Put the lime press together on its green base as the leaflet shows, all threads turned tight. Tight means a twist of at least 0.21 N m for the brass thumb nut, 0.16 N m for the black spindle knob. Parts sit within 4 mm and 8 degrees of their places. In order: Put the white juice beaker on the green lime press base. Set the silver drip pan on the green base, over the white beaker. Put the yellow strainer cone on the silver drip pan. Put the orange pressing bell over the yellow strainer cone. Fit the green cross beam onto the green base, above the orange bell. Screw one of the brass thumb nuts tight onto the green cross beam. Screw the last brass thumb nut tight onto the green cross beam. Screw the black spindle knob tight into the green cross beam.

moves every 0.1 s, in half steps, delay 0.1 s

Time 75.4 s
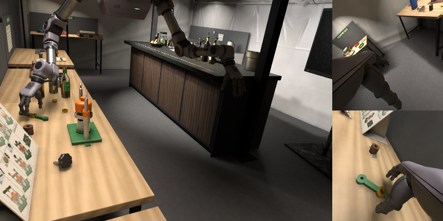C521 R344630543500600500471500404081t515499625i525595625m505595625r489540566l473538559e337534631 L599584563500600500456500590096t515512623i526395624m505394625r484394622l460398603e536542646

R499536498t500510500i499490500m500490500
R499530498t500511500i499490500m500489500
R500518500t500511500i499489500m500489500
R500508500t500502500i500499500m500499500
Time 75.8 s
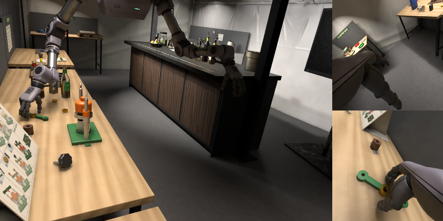C521 R343637543500600500470500405061t515508625i524585626m505585625r489540566l473538559e342539629 L599584563500600500456500590096t515512623i526395624m505394625r484394622l460398603e536542646

Rt501513499i499493500m500493499r500500498l500500499
Rt500499500i500498500m500498500r500500501l500499500
Rt500502500i500496500m500496500r500500501
Rt500507499i500495499m500496499r500500501
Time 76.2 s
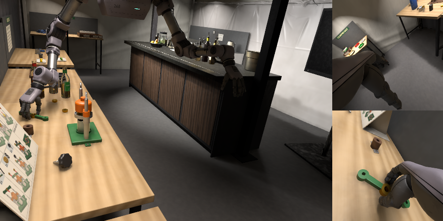C521 R344638543500600500470500405044t516518624i523578626m505577625r489540565l473538559e343539629 L599584563500600500456500590096t515512623i526395624m505394625r484394622l460398603e536542646

Rt501521496i499490498m500491498r500500497l500500498
Rt501523495i499489498m500490498
Rt501520495i499490498m500491498r500500497l500500497
Ri499490498m500493498r500500497
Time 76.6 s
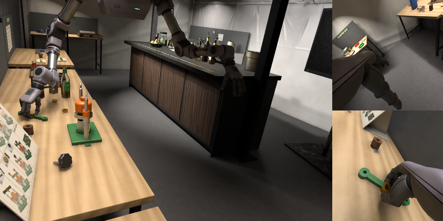C521 R343638543500600500470500405026t516529622i523571624m505570624r489540564l473537558e343539629 L599584563500600500456500590096t515512623i526395624m505394625r484394622l460398603e536542646

Rt502517495i499487498m500490498r500500497l500500498
Rt502518495r500500497l500500498
Rt503519494i499487498m500490498r500500497l500500498
Rt503521493i499487497m500490497l500501498
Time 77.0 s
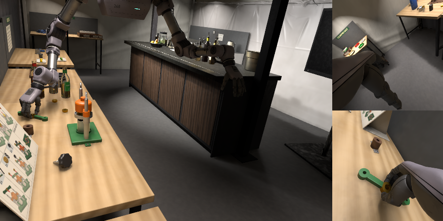C521 R344638543500600500470500405024t515529623i522569625m505568624r489540561l473537556e343539629 L599584563500600500456500590096t515512623i526395624m505394625r484394622l460398603e536542646

Rr500501497l500501498
R502496499500498500500
R504486500500492500500
R513474495500484500500t502515496i499491498m500494498r500501499l500501498
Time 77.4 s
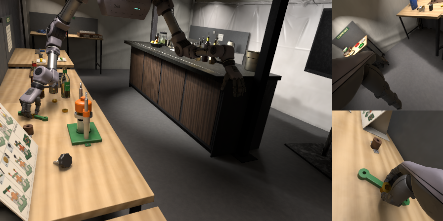C521 R344638543500600500470500404024t515529623i522569625m505567624r488541557l473538553e342539629 L599584563500600500456500590096t515512623i526395624m505394625r484394622l460398603e536542646

R527460486500476500500t502514496
R539452479500468500500t502516496r500502499
R547450477500464500500t503519494i499489497m500492497l500501500
R548452478499464498500t503521493i499488497m500491497
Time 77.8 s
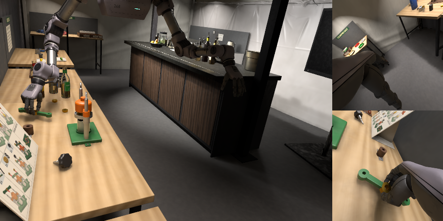C521 R349631541500600500487500401025t515528624i522569625m505567625r488542556l473539551e338536630 L599584563500600500456500590096t515512623i526395624m505394625r484394622l460398603e536542646

R546454479499462498500t503522492i499487496l500501500
R543458479500462500500t503524492i499485496m500489496
R543458479500462500500t503523492
R545456478502462499500
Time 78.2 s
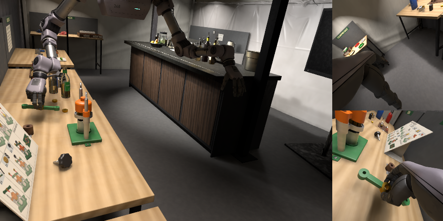C521 R359621536500600500515500401024t516529624i522569625m505567625r488543555l472540551e333532627 L599584563500600500456500590096t515512623i526395624m505394625r484394622l460398603e536542646

R542458480502462499500
R542458480500462500500
R540458481500464500500
R539458479500464500500
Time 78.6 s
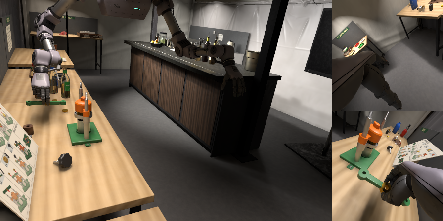C521 R368612532500600500542500409024t516529624i522569625m505567624r488543555l472540551e329528621 L599584563500600500456500590096t515512623i526395624m505394625r484394622l460398603e536542646

R537456480500462500500
R538456482500462500500
R538456482500462500500
R535458481499462498500
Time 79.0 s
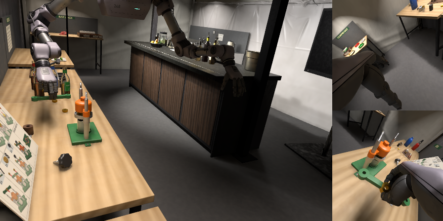C521 R375604528500600500563500422024t516529624i522569625m505567624r488543555l472540551e325524612 L599584563500600500456500590096t515512623i526395624m505394625r484394622l460398603e536542646

R535456481501462497500
R535456481502464499500
R534456482500464500500
R535454484500462500500
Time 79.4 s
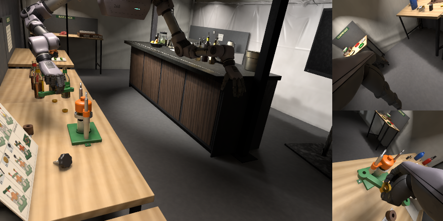C521 R384594524500600500584500445024t516529624i522569625m505567624r488543555l472540551e323519601 L599584563500600500456500590096t515512623i526395624m505394625r484394622l460398603e536542646

R536452483500462500500
R538454482500464500500
R536454483500464500500
R535454481502462499500
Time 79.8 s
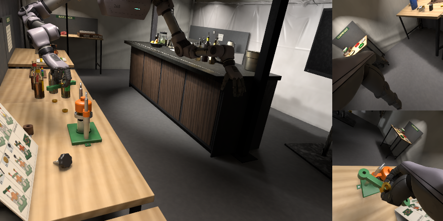C521 R391586521500600500595500467024t516529624i522569625m505567624r488543555l472540551e325520592 L599584563500600500456500590096t515512623i526395624m505394625r484394622l460398603e536542646

R537456480502462499500
R544456481500462500500
R546458479500464500500
R549466477500464500500
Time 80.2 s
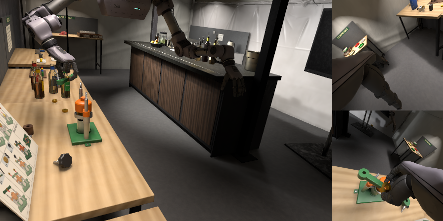C521 R400575517500600500600500498024t516529624i522569625m505567624r488543555l472540551e335527584 L599584563500600500456500590096t515512623i526395624m505394625r484394622l460398603e536542646

R557478475500464500500
R561494477500464500500
R559512478500466500500
R545524482501470502500
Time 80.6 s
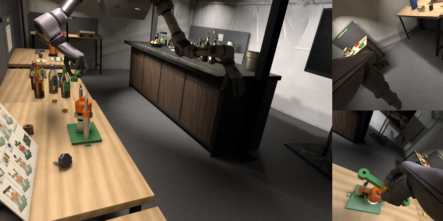C521 R412570512501600500597499525024t516529624i522568625m505567624r488543555l472540551e357538575 L599584563500600500456500590096t515512623i526395624m505394625r484394622l460398603e536542646

R531524489501478502500
R516518495500488500500
R504514500500492500500
R500510500
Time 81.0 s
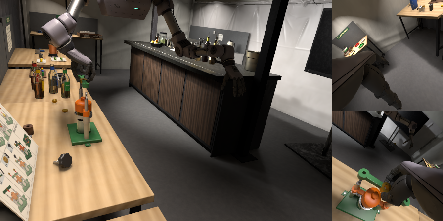C521 R420575509501600501591499541024t516529624i522568625m505567624r488543555l472540551e373541570 L599584563500600500456500590096t515512623i526395624m505394625r484394622l460398603e536542646

R502504499498498501500
R502502499
R500500500
hold
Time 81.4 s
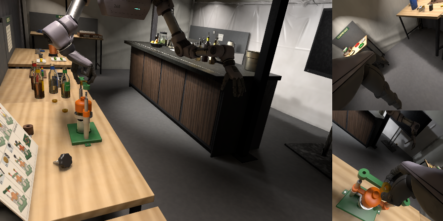C521 R420577509500600500590500544024t516529624i522568625m505567624r488543555l472540551e375542570 L599584563500600500456500590096t515512623i526395624m505394625r484394622l460398603e536542646

hold
hold
R498504497503500501500
R497508495505498501500
R500510496505498501500
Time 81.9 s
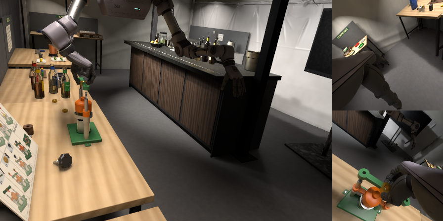C521 R419578509500600501590499544024t516529624i522568625m505567624r488543555l472540551e375542570 L599584563500600500456500590096t515512623i526395624m505394625r484394622l460398603e536542646

R501508497
R500510500
R500510500
R500514500
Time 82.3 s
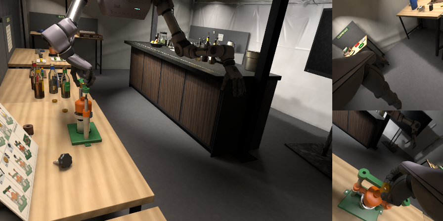C521 R419580508499600503590499544024t516529624i522568625m505567624r488543555l472540551e377542569 L599584563500600500456500590096t515512623i526395624m505394625r484394622l460398603e536542646

R500518500
R500520500
R500522500
R500518500
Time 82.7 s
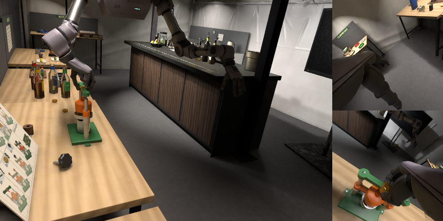C521 R419584509500600503590499544024t516529624i522568625m505567624r488543555l472540551e378542570 L599584563500600500456500590096t515512623i526395624m505394625r484394622l460398603e536542646

R500512500
R500508500
hold
hold
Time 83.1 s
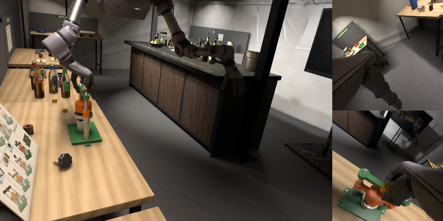C521 R419587509500600503590499544024t516529624i522568625m505567624r488543555l472540551e379543570 L599584563500600500456500590096t515512623i526395624m505394625r484394622l460398603e536542646

Rt502518495i499489497m500492498
Rt501506498i500496499m500497499
Rt500499500i500501500m500501500
hold
Ri500501500m500501500
Rt500499500i500501500
Rt500498500i500503500m500503500
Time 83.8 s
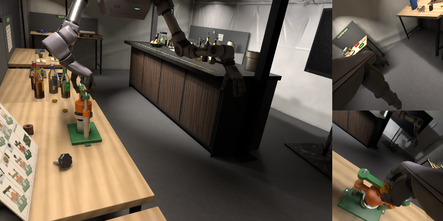C521 R419587509500600503590499544028t516527624i523571626m505569625r488543555l472540551e379543570 L599584563500600500456500590096t515512623i526395624m505394625r484394622l460398603e536542646

Rt500492500i501506500m500507500r500499503l500499502
Rt500492500m500508500r500497506l501498505
Ri500502499m500504500r500497506l501498506
Ri500500499r500498506l500499505
R498494501i500499500r500500505l500500504
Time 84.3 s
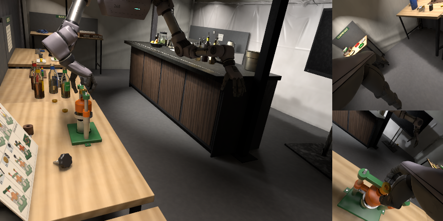C521 R419587509500600503590499544042t516519624i523576625m505576625r489541561l473538555e379543570 L599584563500600500456500590096t515512623i526395624m505394625r484394622l460398603e536542646

R498482504
R497470514r500500502
R493462527
R482458548
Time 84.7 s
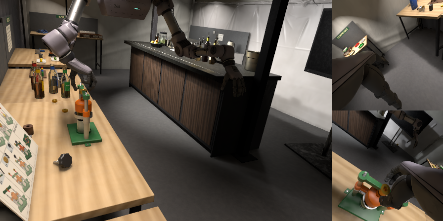C521 R419583510500600503590499544043t515518624i523575625m505576625r489540566l473538559e377543571 L599584563500600500456500590096t515512623i526395624m505394625r484394622l460398603e536542646

R469458570
R458472586
R450496593
R446518593502496499500
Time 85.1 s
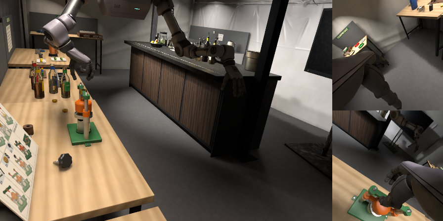C521 R413575523499600502590500544042t515518624i523575625m505576625r489540566l473538559e359542580 L599584563500600500456500590096t515512623i526395624m505394625r484394622l460398603e536542646

R443534588502488499500
R443544581502480499500
R442550579499474498500
R441552577499472498500
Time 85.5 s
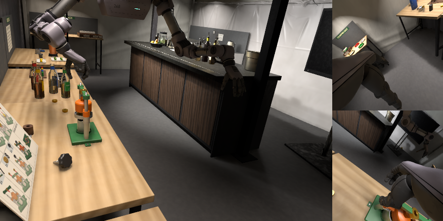C521 R403580540499600502587500550042t515518624i523575625m505576625r489540566l473538559e337532592 L599584563500600500456500590096t515512623i526395624m505394625r484394622l460398603e536542646

R438554576500470500500
R441554573500470500500
R440554571500470500500
R436554573500470500500
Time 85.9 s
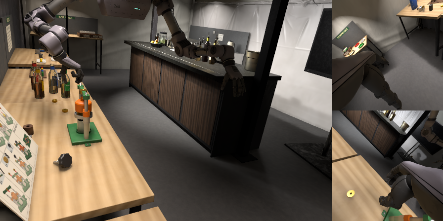C521 R388593559499600501572500569042t515518624i523575625m505576625r489540566l473538559e327525601 L599584563500600500456500590096t515512623i526395624m505394625r484394622l460398603e536542646

R436552573500470500500
R435552574500472500500
R437550570499474498500
R437550570499474498500
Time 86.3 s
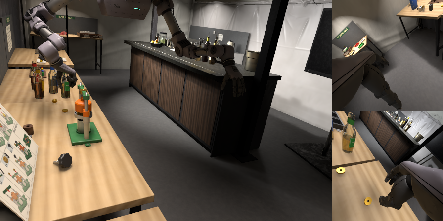C521 R375605575500600501555500583042t515518624i523575625m505576625r489540566l473538559e323521611 L599584563500600500456500590096t515512623i526395624m505394625r484394622l460398603e536542646

R435550571500476500500
R434550570501484502500
R434550570
R438550567
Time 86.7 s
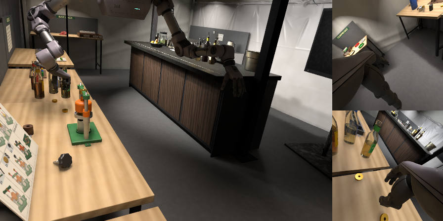C521 R362614588500600500542500591042t515518624i523575625m505576625r489540566l473538559e322519621 L599584563500600500456500590096t515512623i526395624m505394625r484394622l460398603e536542646

R438550565
R452546552
R466540537
R484526519
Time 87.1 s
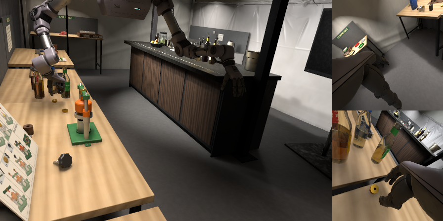C521 R348626603500600500541500591042t515518624i523575625m505576625r489540566l473538559e322519629 L599584563500600500456500590096t515512623i526395624m505394625r484394622l460398603e536542646

R494512506
R497504499
hold
hold
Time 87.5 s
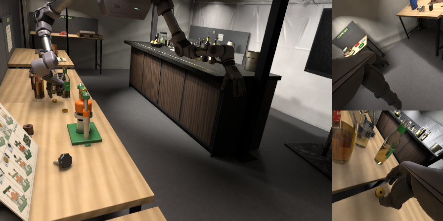C521 R346630606500600500541500591042t515518624i523575625m505576625r489540566l473538559e324521631 L599584563500600500456500590096t515512623i526395624m505394625r484394622l460398603e536542646

hold
R498518497
R497536495497500499500
R500538496
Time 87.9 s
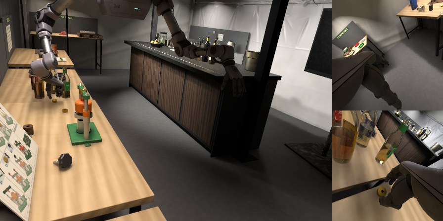C521 R345633605500600500541500591042t515518624i523575625m505576625r489540566l473538559e325522631 L599584563500600500456500590096t515512623i526395624m505394625r484394622l460398603e536542646

R499530498
R498518501
hold
hold
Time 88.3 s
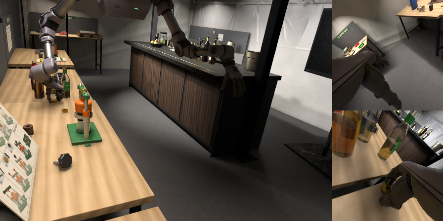C521 R345638605500600499541501591042t515518624i523575625m505576625r489540566l473538559e331528632 L599584563500600500456500590096t515512623i526395624m505394625r484394622l460398603e536542646

hold
Rt500501500i500498500m500499500
Rt500504500i500495500m500496500
hold
Ri500495500m500496500
Rt499503500i500495500m500496500
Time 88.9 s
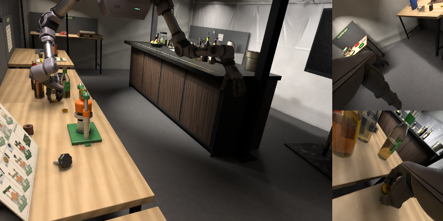C521 R345638605500600499541501591035t516521624i523571625m505572625r489540566l473538559e331528632 L599584563500600500456500590096t515512623i526395624m505394625r484394622l460398603e536542646

Ri500495500m500496500
Rt500503500i500495500m500496500
Rt500503501i500495500m500496501
Rt500503500i500497500m500496500
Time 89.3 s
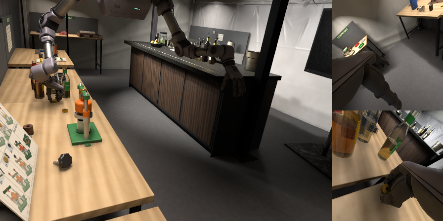C521 R345638605500600499541501591028t515524624i522565626m505567625r489540566l473538559e331528632 L599584563500600500456500590096t515512623i526395624m505394625r484394622l460398603e536542646

Rt500499500i500500499m500495500
Rm500494500
Rm500498500
Rt501508499i500496500m500500499
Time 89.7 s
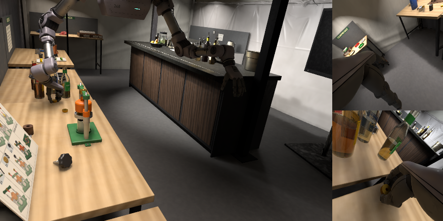C521 R345638605500600499541501591026t515522624i522565625m505562626r489540566l473538559e331528632 L599584563500600500456500590096t515512623i526395624m505394625r484394622l460398603e536542646

Rt501512498i500495500m500499499r500500497l500500497
Rt500509499i500496500m500499499
Rt500508499i500495499m500497499r500500497
Rt501509498i500494498m500496498r500500497l500500498
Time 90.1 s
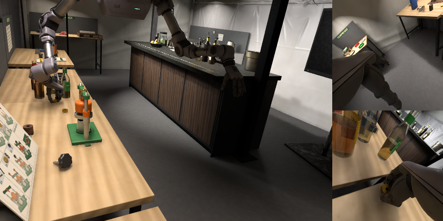C521 R345638605500600499541501591024t515525624i522564626m505564625r489540563l473538557e331528632 L599584563500600500456500590096t515512623i526395624m505394625r484394622l460398603e536542646

Rt501510498l500500498
Rm500496498r500500497l500500498
R502500499t501511497i500494498r500501497l500501498
R502492496l500501498
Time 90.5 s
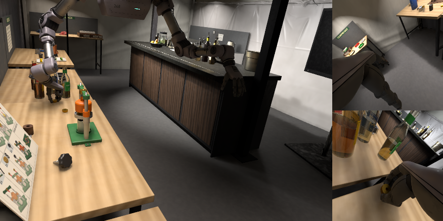C521 R345638605500600499541501591023t514525624i522564625m505563625r489540560l473538554e331528632 L599584563500600500456500590096t515512623i526395624m505394625r484394622l460398603e536542646

R507480491r500501497l500501498
R520462479r500501498l500501498
R535450465i499493498m500495498l500501498
R549442450t502513497i499492498r500501499
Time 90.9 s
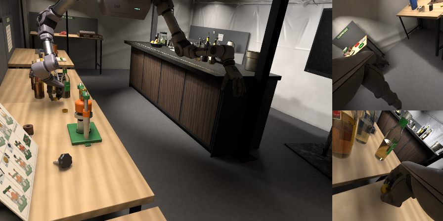C521 R347634603500600499541501591023t514526624i522564625m505563625r488541557l472539552e328526631 L599584563500600500456500590096t515512623i526395624m505394625r484394622l460398603e536542646

R557438443t502514497m500494498r500501499
R558438442502502499500
R560438441502506499500
R560438441500514500500t501513497i499491498
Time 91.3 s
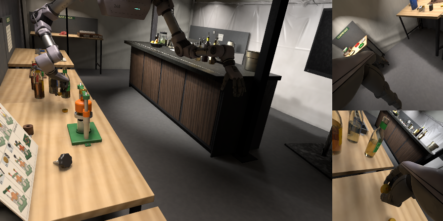C521 R360619590500600499542500591023t515526624i522564625m505563625r488543556l472540551e325523624 L599584563500600500456500590096t515512623i526395624m505394625r484394622l460398603e536542646

R560438441500518500500
R561438442500520500500
R563436441499522498500
R560438445499524498500
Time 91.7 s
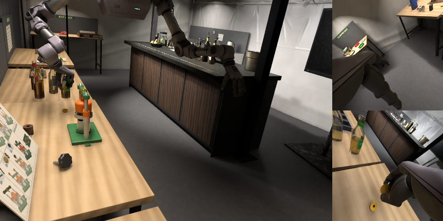C521 R373605577499600499553501585023t515526624i522564626m505563625r488543556l472540551e322520614 L599584563500600500456500590096t515512623i526395624m505394625r484394622l460398603e536542646

R561438442500524500500
R563442437500524500500
R559448435501524497500
R556452429501524497500
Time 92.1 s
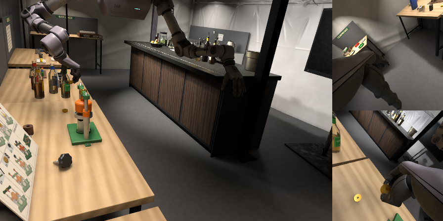C521 R387592564499600499568501574023t515526624i522564626m505563625r488543556l472540551e323520604 L599584563500600500456500590096t515512623i526395624m505394625r484394622l460398603e536542646

R554454423500524500500
R557460419500524500500
R554464419500524500500
R552466415498522501500
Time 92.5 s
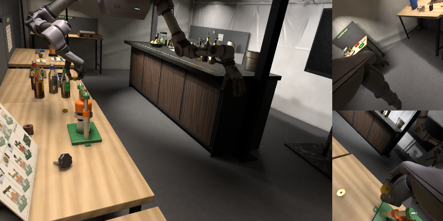C521 R397584550500600500578500562023t515526624i522564626m505563625r488543556l472540551e331528595 L599584563500600500456500590096t515512623i526395624m505394625r484394622l460398603e536542646

R549468415498522501500
R544474425500518500500
R536482439500514500500
R526492454497510499500i499491497m500496499
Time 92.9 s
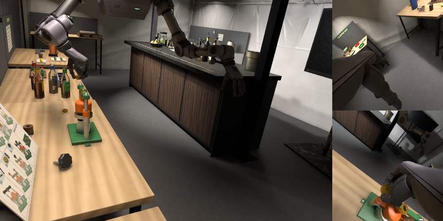C521 R408577531500600501588500548023t515526624i522564626m505563625r488543556l472540551e347538586 L599584563500600500456500590096t515512623i526395624m505394625r484394622l460398603e536542646

R516500472497506499500
R508504486
R503506493500502500500
R501506497
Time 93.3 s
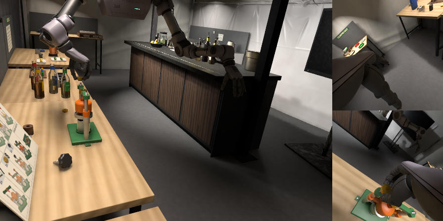C521 R412577525500600500590500545023t514526624i522564625m505563625r488543556l472540551e355541582 L599584563500600500456500590096t515512623i526395624m505394625r484394622l460398603e536542646

Rt501509498i499493498m500497499
R500502500
hold
hold
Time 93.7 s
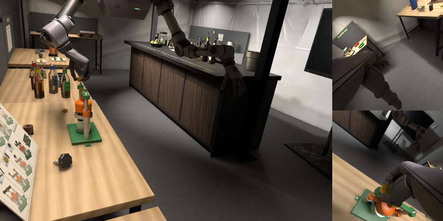C521 R412578525500600500590500544023t514525624i522564625m505563625r488543556l472540551e356541582 L599584563500600500456500590096t515512623i526395624m505394625r484394622l460398603e536542646

hold
R500498504
R502498508503500501500
R501502506
R501506502502500499500
